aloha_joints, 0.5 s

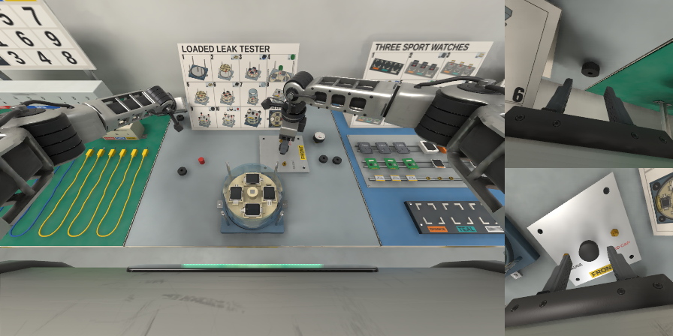R joints 74 24 -94 75 -101 77 -22, 503 -117 67, 0 0 -100, 97 -26 0, 60. L joints 67 29 -91 46 -135 37 59, 692 322 51, 65 18 -74, -26 96 0, 54. Torso joints 469. Base. Head 0 58. Camera 109 0 528, 53 0 -85, 0 -100 0
[1.172, 0.507, -1.589, 0.801, -2.355, 0.640, 1.025, 0.49, 1.298, 0.424, -1.636, 1.311, -1.770, 1.340, -0.389, 0.54, 0.469, 0.000, 0.000, 0.000, 0.000, 1.012]

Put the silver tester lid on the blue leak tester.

[1.172, 0.507, -1.589, 0.802, -2.356, 0.641, 1.026, 0.49, 1.247, 0.406, -1.652, 1.259, -1.799, 1.278, -0.408, 0.18, 0.469, 0.000, 0.000, 0.000, 0.002, 1.012]
